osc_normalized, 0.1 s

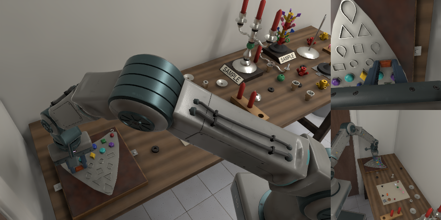R 623 -218 42, 1 1 -100, 88 47 1, 27. Base. Camera 381 229 746, -4 -70 -71, -100 3 2

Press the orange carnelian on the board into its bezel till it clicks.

[-0.005, -0.003, 0.015, 0.000, 0.000, 0.000, 0.35, 0.000, 0.000, 0.000]
